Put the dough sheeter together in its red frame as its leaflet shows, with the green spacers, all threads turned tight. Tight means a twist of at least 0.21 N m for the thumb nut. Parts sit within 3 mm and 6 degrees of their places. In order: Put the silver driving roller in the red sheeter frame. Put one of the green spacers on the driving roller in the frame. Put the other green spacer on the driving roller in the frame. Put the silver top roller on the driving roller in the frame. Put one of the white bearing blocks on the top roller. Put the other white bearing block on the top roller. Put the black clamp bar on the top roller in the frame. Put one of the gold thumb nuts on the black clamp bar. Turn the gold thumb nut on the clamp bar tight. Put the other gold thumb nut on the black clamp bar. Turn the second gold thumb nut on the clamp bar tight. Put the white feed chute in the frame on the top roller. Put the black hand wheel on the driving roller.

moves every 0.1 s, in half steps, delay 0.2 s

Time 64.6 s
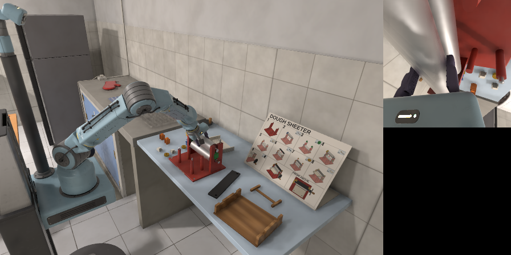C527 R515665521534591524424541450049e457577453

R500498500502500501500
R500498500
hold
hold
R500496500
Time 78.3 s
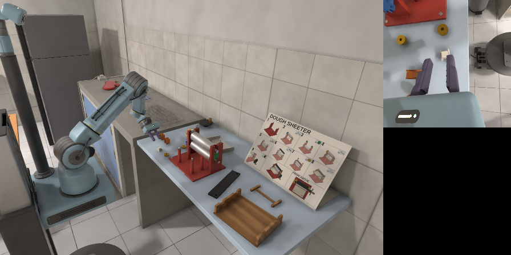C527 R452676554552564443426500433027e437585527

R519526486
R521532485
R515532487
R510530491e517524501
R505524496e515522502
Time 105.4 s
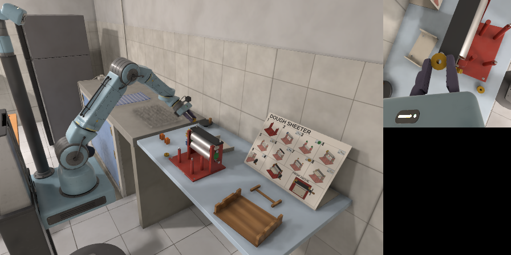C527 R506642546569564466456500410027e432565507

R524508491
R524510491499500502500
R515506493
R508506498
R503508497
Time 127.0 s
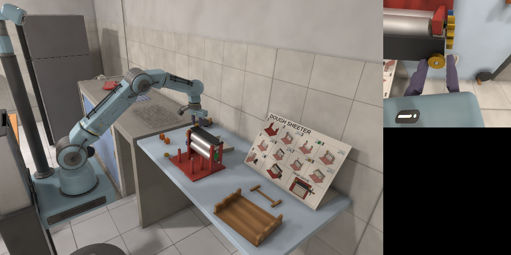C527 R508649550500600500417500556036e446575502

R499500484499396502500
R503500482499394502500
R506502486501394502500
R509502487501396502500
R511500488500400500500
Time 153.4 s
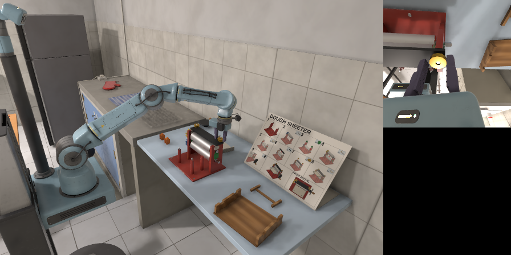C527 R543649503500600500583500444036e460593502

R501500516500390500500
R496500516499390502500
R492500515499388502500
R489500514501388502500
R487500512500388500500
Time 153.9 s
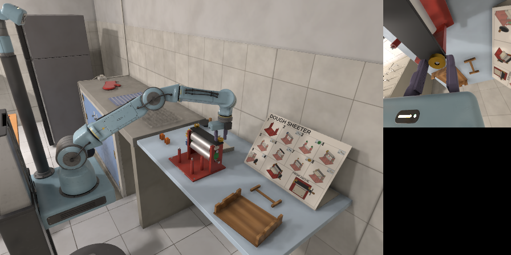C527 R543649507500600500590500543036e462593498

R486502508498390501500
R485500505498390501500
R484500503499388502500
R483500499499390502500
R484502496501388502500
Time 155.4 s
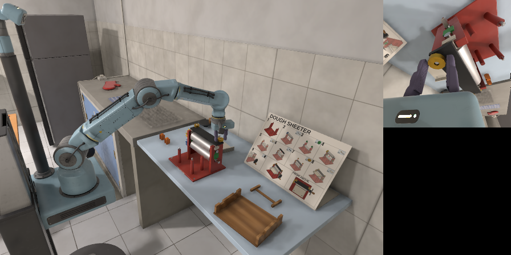C527 R535649504500600500407500463036e459581480

hold
R500500500500498500500
hold
R500500500500502500464
R503500503500512500500
R505500509500528500500
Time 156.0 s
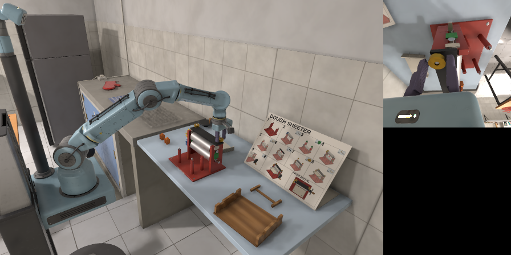C527 R536649503500600500425500434036e460582477

R498500509500560500500
R497500511500592500500
R498500513499606498500
R500500513499608498500
R502500512501608498500
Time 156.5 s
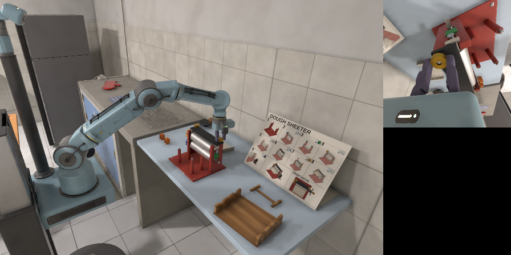C527 R536649505500600500405500470027e460582480

R503500511501608498500
R505500511499610498500
R507498510499612498500
R509498508499612498500
R510498505499612498500
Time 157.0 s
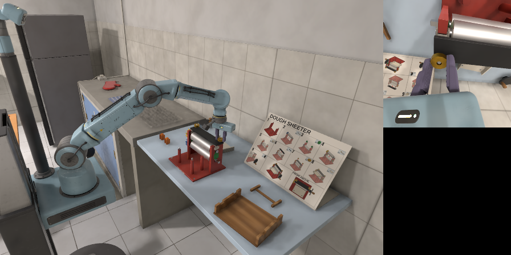C527 R537649508500600500425499566027e459583488

R511498503499612498500
R511498501499612498500
R510498499499612498500
R510498497499612498500
R508498493499610498500
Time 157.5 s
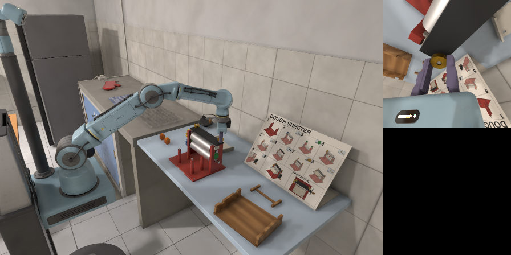C527 R540650509500600500519500598027e460588494

R508496491499612498500
R505496490499610498500
R503496491501610498500
R499496490501612498500
R497496490499610498500
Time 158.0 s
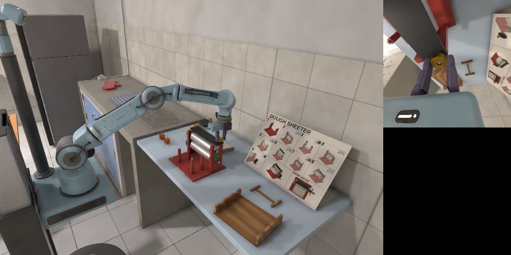C527 R543650506499600500594501534027e461592498

R495496489499612498500
R493496492501612498500
R491496492499612496500
R490496495499612496500
R489496497499612498500
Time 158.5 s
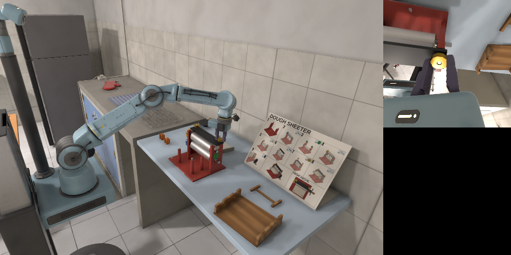C527 R542650503499600500577501436026e460593502

R487496498501606498500
R492496500499568498500
R496496501499526498500
hold
hold
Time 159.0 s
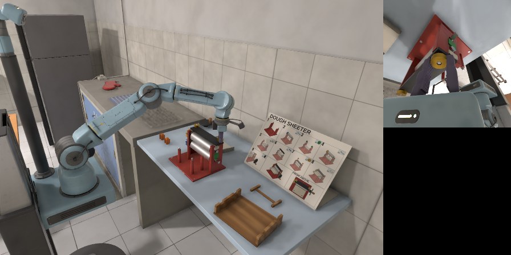C527 R539650502499600500496500400026e457594509

R505496496500472500510
R508496493500440500509
R513496496500412500500
R516500504498394501500
R517502507498388501500
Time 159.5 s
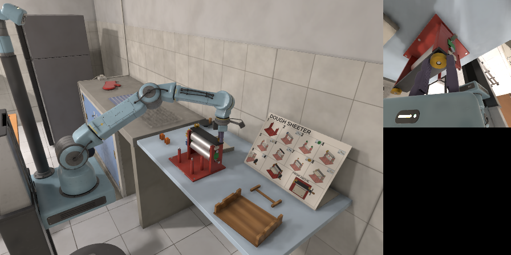C527 R540649502500600500514500401033e458593507

R512502511500390500500
R508500514501388502500
R507500517499390502500
R503502518499388502500
R499502517500390500500
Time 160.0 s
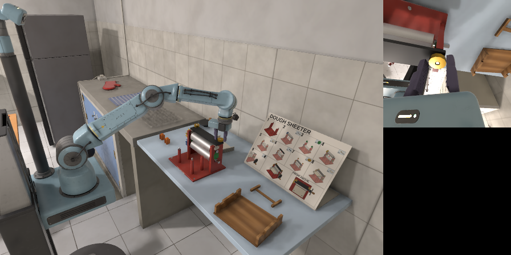C527 R543649504500600500592500460036e461593500

R494498516500390500500
R491500513499390502500
R489502514499388502500
R489500512501390502500
R485498507500390500500
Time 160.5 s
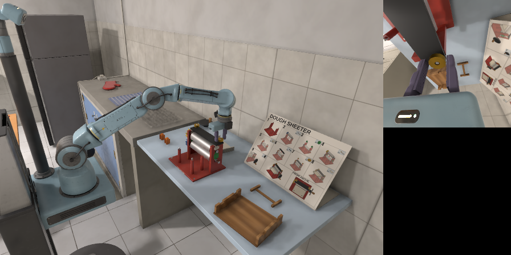C527 R543649508500600500580500559036e462592497

R484500503498390501500
R482500501498390501500
R482502497499388502500
R484500494501390502500
R487500491501390502500
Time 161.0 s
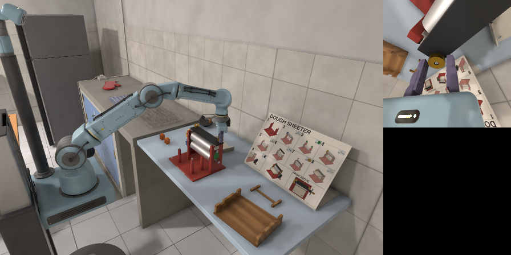C527 R539649510500600500489500599036e459586493

R488500489500392500500
R492500486500392500500
R493500485498394501500
R497500484498394501500
R500500485501396502500
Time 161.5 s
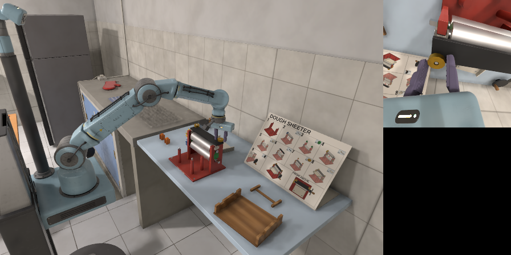C527 R535649508500600500409500542036e458582485

R504500484501396502500
R506502486501398502500
R505500490500422500500
R505500494500464500500
R502500499500490500500
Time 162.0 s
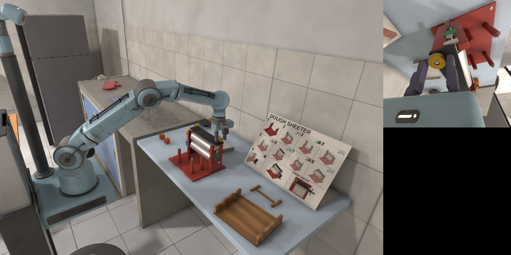C527 R536649503500600500419500441036e460582477

hold
hold
R501500504500510500464
R504500507500526500500
R501500510500558500500
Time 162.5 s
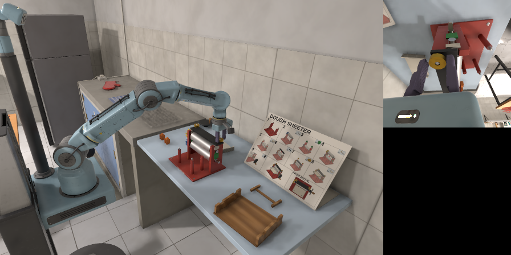C527 R536649503500600500425500434036e460582477

R499500511500588500500
R500500513499604498500
R500500513499608498500
R504500513501608498500
R506500513501606498500
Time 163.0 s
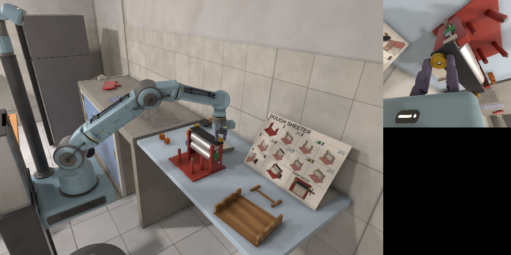C527 R536649505500600500401500487027e460582482

R507500510499608498500
R509500510499610498500
R511498507499610498500
R512498505499610498500
R511498503499612498500
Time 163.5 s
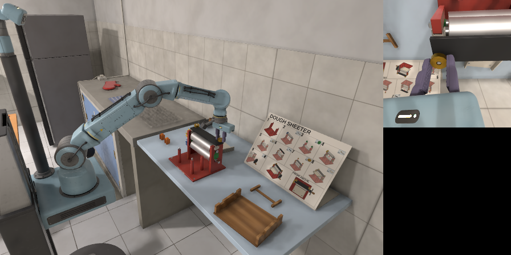C527 R537650508500600501437499578027e459584489

R513498500499610498500
R512498498499610498500
R511498497499610498500
R508498493500610500500
R508498491502610499500
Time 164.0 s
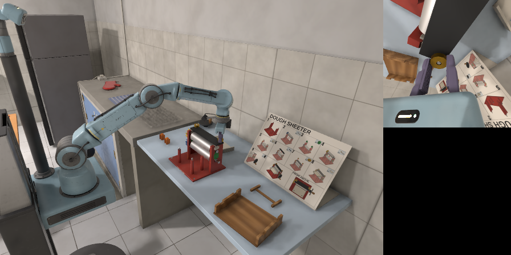C527 R541650509500600500535500594027e460589495

R505498490501612498500
R503498491499610498500
R501498489500610500500
R498496488502612499500
R497496489501612498500
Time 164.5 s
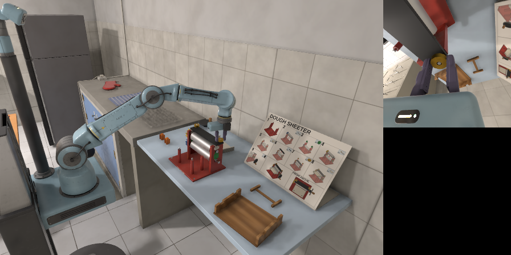C527 R543650506500600500598500518027e461592499

R493496490501612498500
R491496490499610498500
R489496493499610498500
R488496495499610498500
R487496498499610498500
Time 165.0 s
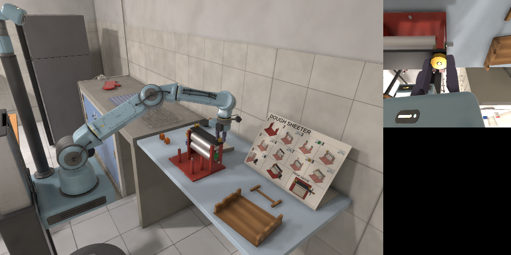C527 R542650503500600500565500424027e459593503

R489496499499578498500
R496496499499534498500
R498496501
hold
R500496500500498500510
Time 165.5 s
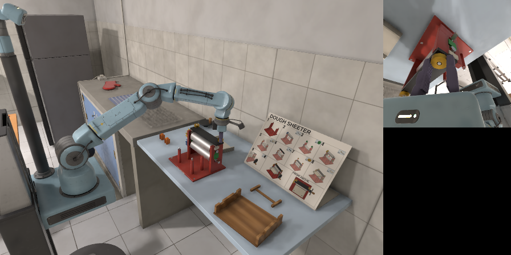C527 R539650502500600500494500400027e457594509

R501496498500480500509
R507498496500452500500
R513500496500422500500
R515502500499400502500
R514502506499390502500
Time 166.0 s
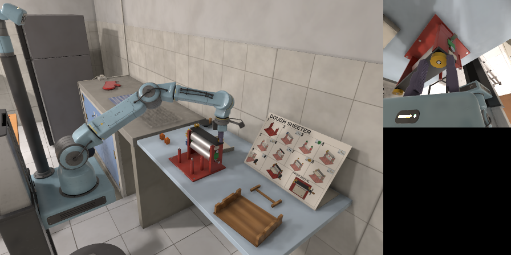C527 R540650502500600500510500401036e457593507

R514502512501390502500
R510500514501390502500
R507500515500388500500
R503500516500390500500
R499500517499388502500
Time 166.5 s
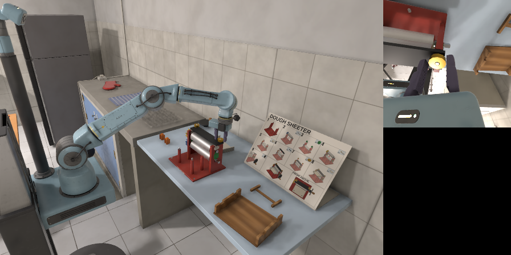C527 R543650504500600500589500455036e461594500

R497500518499388502500
R494500516500390500500
R489500514500390500500
R486502510498388501500
R486500508499390502500
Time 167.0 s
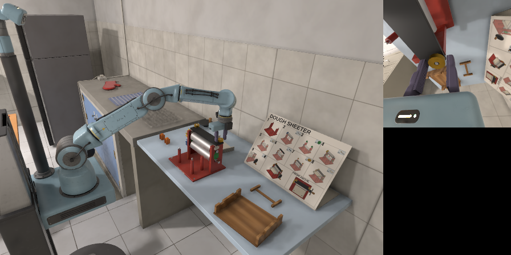C527 R543650508500600500584500554036e462592497

R485500507499390502500
R484500503501388502500
R483500499500388500500
R484500494500390500500
R485500492498390501500
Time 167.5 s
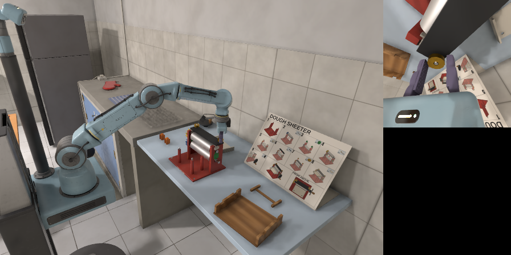C527 R539650510500600500496500600036e460587493

R486500489499388502500
R490500486501392502500
R493500485501392502500
R497500484500394500500
R500500485500396500500
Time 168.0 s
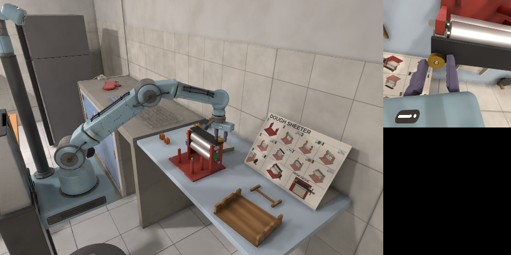C527 R536650508500600500412500547036e458582486

R501500483500394500500
R506500484499398502500
R507500488499410502500
R505502494500450500500
hold
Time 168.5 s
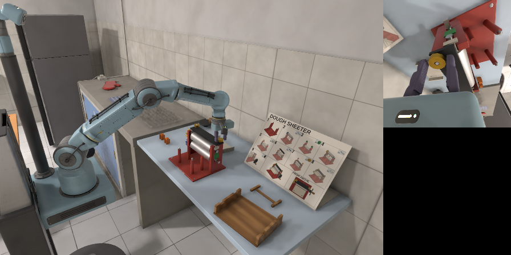C527 R536649504500600500412500452036e460582478

hold
hold
R503500503500510500464
R504500507500524500500
R501500510500556500500
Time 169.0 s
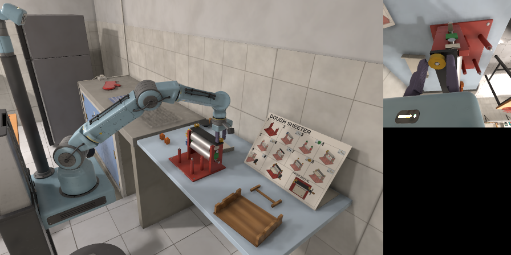C527 R536650503500600500425500434036e460582477

R497500511502586499500
R498500513501602498500
R500500513499606498500
R502500512499606498500
R504500513499606498500
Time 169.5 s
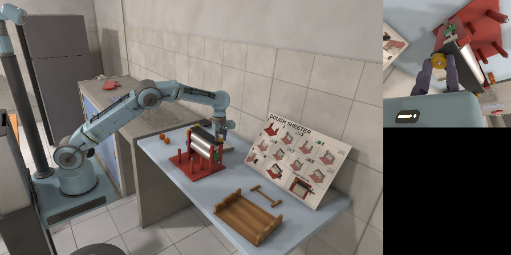C527 R536650505500600500401500487027e460582481

R505500511499608498500
R507500510499608498500
R511498507499610498500
R512498507499612498500
R512498505499612496500
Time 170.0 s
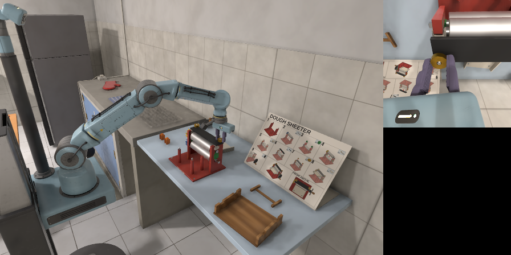C527 R537650508499600500436499577027e459584489

R513498502499610496500
R512498498499610498500
R511498497499610498500
R511498495499612498500
R508498493501612498500
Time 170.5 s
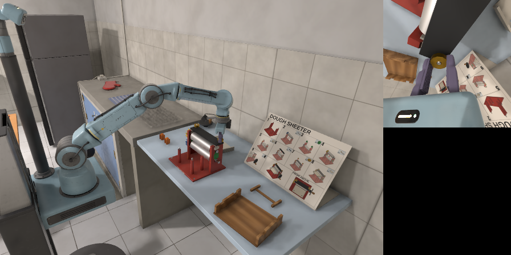C527 R541650509500600500534500594027e460589495

R506498492501610498500
R505498490501610498500
R501496489501612498500
R499496490501612498500
R497496490501610498500
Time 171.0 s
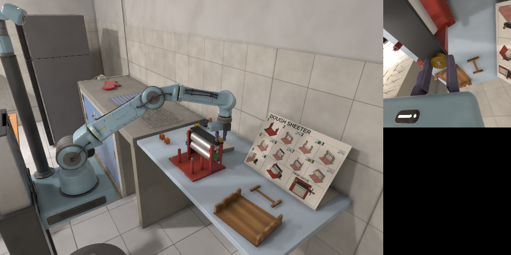C527 R543650506499600500598501518027e461593498

R495496489499610498500
R493496492499612498500
R489496493499612496500
R493496496499584496500
R498496499499540498500
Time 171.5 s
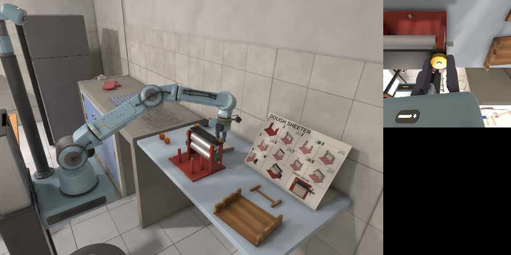C527 R541650503499600500565501424027e460593503

hold
hold
R506496498499472498510
R510496497500442500509
R513496500500416500500
